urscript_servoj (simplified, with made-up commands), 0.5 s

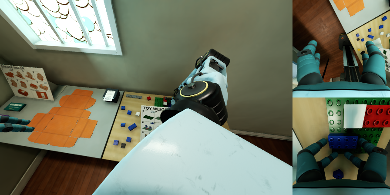R joints 49 84 -124 81 -70 14 -138, 187 -557 804, 3 0 -100, 50 -86 1, 72, tips 18 -41 130, 19 47 131, -19 15 126, -19 -16 127. L joints 111 42 -93 100 -73 98 -31, 458 152 1266, 0 0 -100, 0 -100 0, 112, tips 19 66 131, 19 -66 131, -19 -66 131, -19 66 131. Torso joints 873. Base. Head -52 54. Camera 98 -60 1563, 36 -46 -81, -79 -62 0
right: servoj([0.8576, 1.4697, -2.1687, 1.4149, -1.2149, 0.2457, -2.4070])
right: rq_move(91)
right: set_thumb([0.018, -0.041, 0.130])
right: set_index([0.019, 0.047, 0.131])
right: set_middle([-0.019, 0.015, 0.126])
right: set_ring([-0.019, -0.016, 0.127])
left: servoj([1.9332, 0.7290, -1.6256, 1.7511, -1.2699, 1.7056, -0.5353])
left: rq_move(0)
left: set_thumb([0.019, 0.066, 0.131])
left: set_index([0.019, -0.066, 0.131])
left: set_middle([-0.019, -0.066, 0.131])
left: set_ring([-0.019, 0.066, 0.131])
set_torso([0.873])
set_base([0.000, 0.000, 0.0000])
set_head([-0.9064, 0.9415])

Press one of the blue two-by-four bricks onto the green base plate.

right: servoj([0.9113, 1.5705, -2.1457, 1.5113, -1.3759, 0.3123, -2.3031])
right: rq_move(135)
right: set_thumb([0.018, -0.029, 0.131])
right: set_index([0.019, 0.036, 0.131])
right: set_middle([-0.019, 0.028, 0.131])
right: set_ring([-0.019, -0.029, 0.131])
set_base([0.000, 0.000, 0.0001])
set_head([-0.9040, 0.9408])
